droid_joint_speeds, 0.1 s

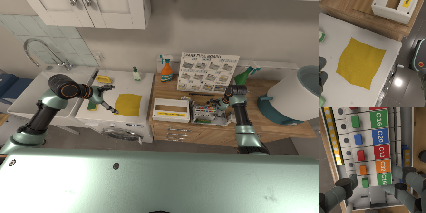R joints 10 25 91 25 -100 8, 470 -379 82, 1 1 -100, 99 -13 1, 34, tips 0 -26 145, 12 30 147, -12 19 145. L joints -3 52 131 62 -83 50, 439 270 257, 35 -32 -88, -92 -32 -25, 126, tips 0 75 145, 12 -74 147, -12 -74 147. Torso joints 925. Base. Camera 120 2 759, 49 1 -87, 3 -100 0

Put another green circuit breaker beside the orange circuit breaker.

[0.00, -0.01, 0.01, -0.01, -0.01, 0.00, 0.84, 0.000, -0.017, 0.002, 0.000, 0.011, 0.002, 0.000, 0.014, 0.001, 0.00, -0.01, 0.00, -0.01, -0.01, -0.01, 0.00, 0.000, 0.000, 0.000, 0.000, 0.000, 0.000, 0.000, 0.000, 0.000, 0.001, 0.000, 0.000, 0.00]
